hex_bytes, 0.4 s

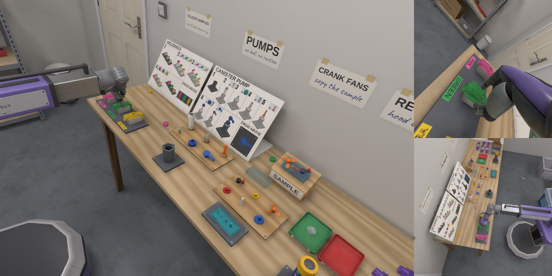R -380 680 1072, 15 98 12, -61 -1 80, 15, tips 15 24 121, 15 74 123, 6 34 81, -9 31 76, -18 32 67. Base. Camera 745, 6 63 78, 100 -10 0

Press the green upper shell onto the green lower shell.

9918188157E680A765D5C80080080080080080080480981C8008008007FF803824800800800
